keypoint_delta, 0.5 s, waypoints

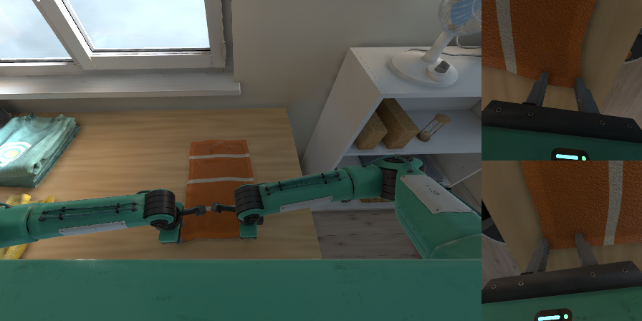R 22 687 212, 1 100 0, -2 0 100, 42. L -200 685 199, -1 100 0, 4 0 -100, 43. Base. Head 0 54. Camera 1454, 0 81 58, 100 0 0

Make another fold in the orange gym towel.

R502507499497501501496501501 L500508499502501507502500498 B500501500
